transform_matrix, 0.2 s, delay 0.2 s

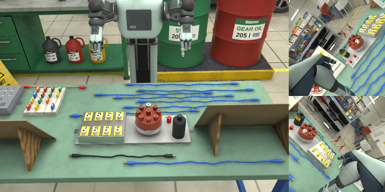R 542 -146 289, 0 0 -100, 100 0 0, 61, tips 13 -11 103, 13 89 104, 5 37 63, -9 34 56. L 505 228 281, 0 0 -100, -100 0 0, 61, tips 13 11 103, 13 -89 104, 5 -37 63, -9 -34 56. Base. Camera 1557 124 856, -78 -6 -63, -6 100 -2
right matrix: 0.000 1.000 -0.001 0.542 1.000 0.000 0.000 -0.146 0.000 -0.001 -1.000 0.289; gripper: 0.061; thumb: 0.013 -0.011 0.103; index: 0.013 0.089 0.104; middle: 0.005 0.037 0.063; ring: -0.009 0.034 0.056
left matrix: 0.000 -1.000 -0.001 0.505 -1.000 0.000 0.000 0.228 0.000 0.001 -1.000 0.281; gripper: 0.061; thumb: 0.013 0.011 0.103; index: 0.013 -0.089 0.104; middle: 0.005 -0.037 0.063; ring: -0.009 -0.034 0.056
base: 0.000 0.000 0.000

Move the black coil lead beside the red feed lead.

right matrix: 0.000 1.000 -0.001 0.543 1.000 0.000 0.000 -0.146 0.000 -0.001 -1.000 0.288; thumb: 0.013 -0.010 0.103; index: 0.014 0.089 0.104; ring: -0.008 0.033 0.056
left matrix: -0.001 -1.000 -0.001 0.507 -1.000 0.001 0.000 0.228 0.000 0.001 -1.000 0.280; thumb: 0.013 0.010 0.103; index: 0.014 -0.089 0.104; ring: -0.009 -0.033 0.056
base: 0.098 0.016 0.015
